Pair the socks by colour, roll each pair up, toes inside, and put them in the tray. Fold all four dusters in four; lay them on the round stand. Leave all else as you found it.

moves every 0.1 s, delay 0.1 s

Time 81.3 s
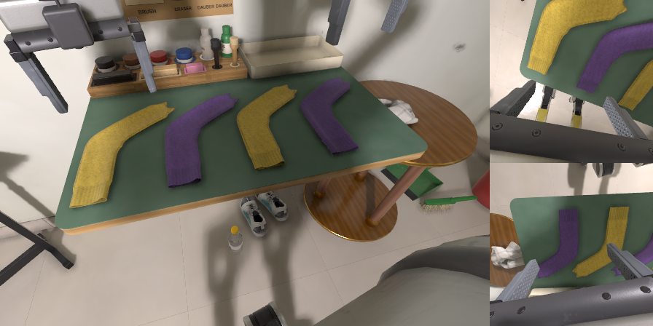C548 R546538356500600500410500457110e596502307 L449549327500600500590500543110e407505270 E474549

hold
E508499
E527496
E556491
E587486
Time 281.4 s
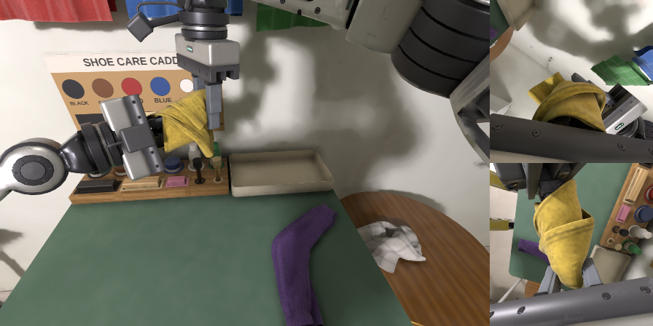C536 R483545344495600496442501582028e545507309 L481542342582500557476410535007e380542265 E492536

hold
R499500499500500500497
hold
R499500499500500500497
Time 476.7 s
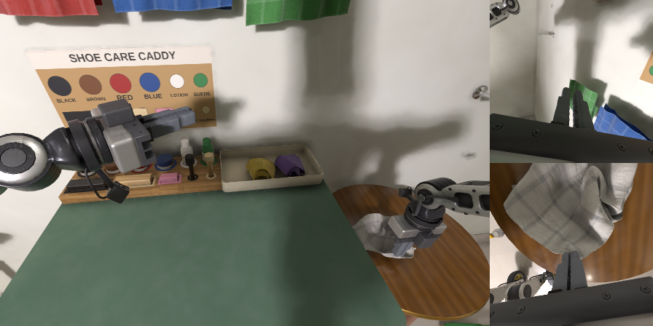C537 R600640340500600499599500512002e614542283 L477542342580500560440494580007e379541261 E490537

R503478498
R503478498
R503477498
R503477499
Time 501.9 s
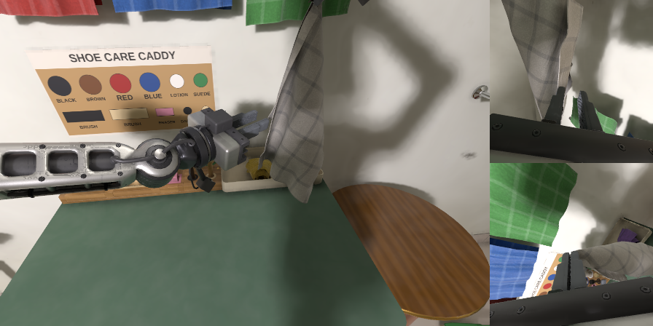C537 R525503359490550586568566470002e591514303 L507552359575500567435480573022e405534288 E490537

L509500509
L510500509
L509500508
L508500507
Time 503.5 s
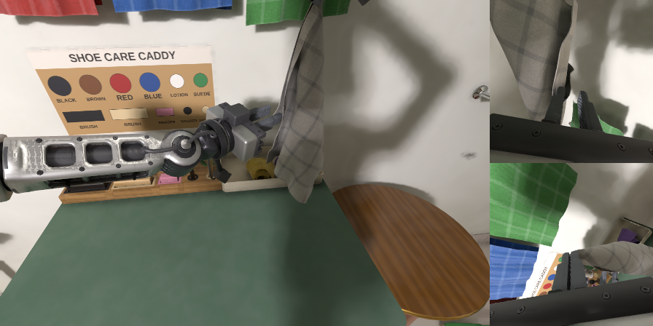C537 R525503359490550586568566469002e591514303 L514552365575500567435480573022e413536292 E490537

hold
hold
hold
hold
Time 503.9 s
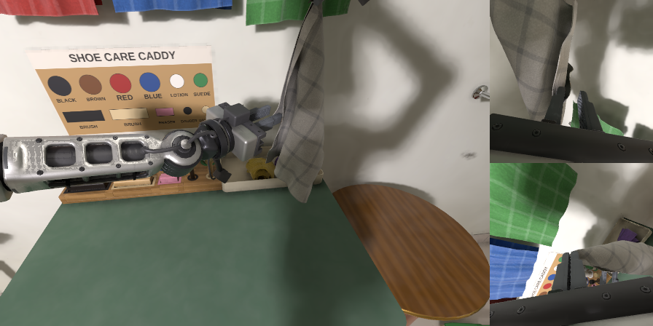C537 R525503359490550586568566469002e591514303 L514552365575500567435480573022e413536292 E490537

hold
hold
hold
hold
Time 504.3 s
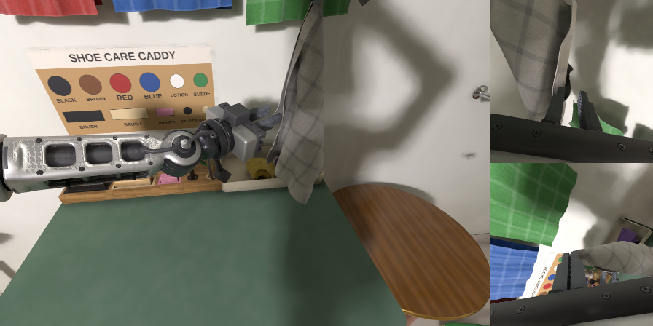C537 R525503359490550586568566469002e591514303 L514552365575500567435480573022e413536292 E490537

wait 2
L501500501
L503500502
L505501502
L505502502
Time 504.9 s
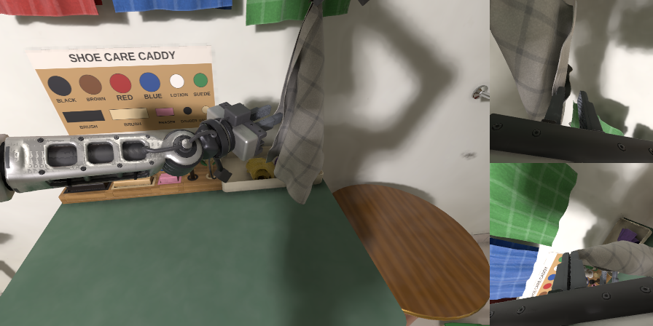C537 R525503359490550586568566469002e591514303 L515552365575500566435480573022e413536292 E490537

L504501502
L503500502
L502500501
hold
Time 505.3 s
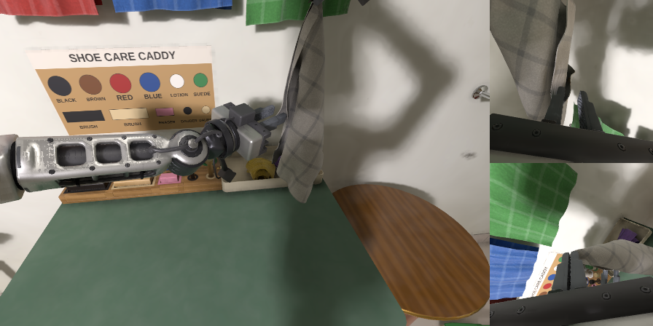C537 R525503359490550586568566469002e591514303 L516553366575500567435480573022e415536293 E490537

hold
hold
hold
hold
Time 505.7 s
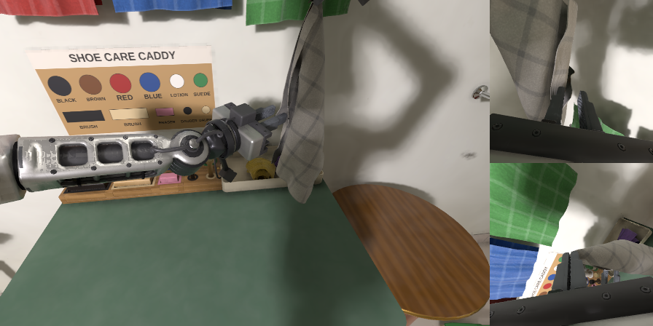C537 R525503359490550586568566470002e591514303 L517553366575500567435480573022e415537293 E490537

hold
hold
hold
hold
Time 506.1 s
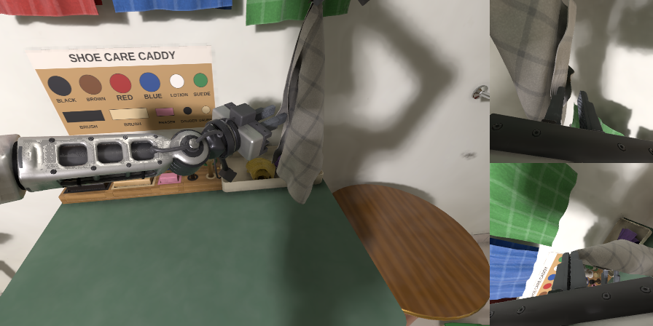C537 R525503359490550586568566469002e591514303 L517553366575500567435480573022e415536293 E490537

hold
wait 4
L500500500500500500478
hold
hold
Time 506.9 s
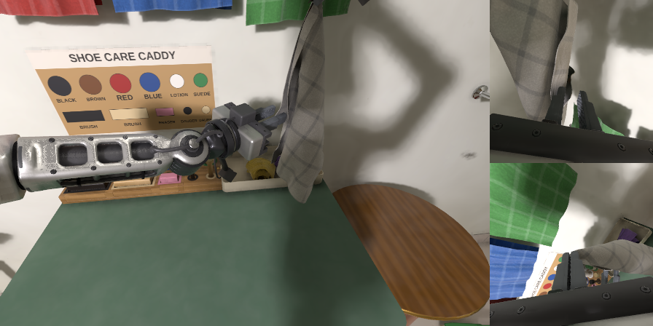C537 R525503359490550586568566469002e591514303 L517553366575500567435480573007e415536293 E490537

hold
hold
hold
hold
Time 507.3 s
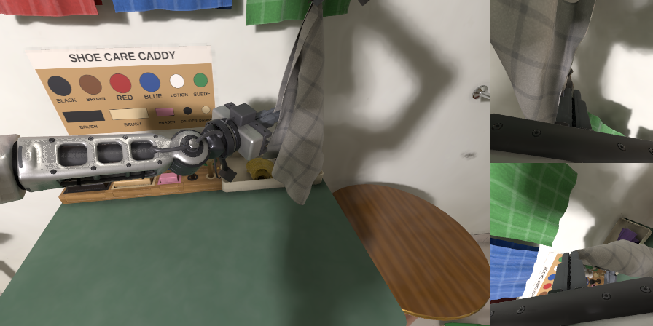C537 R525503359490550586568566470002e591514303 L517553366575500567435480573002e415536293 E490537

hold
hold
hold
hold
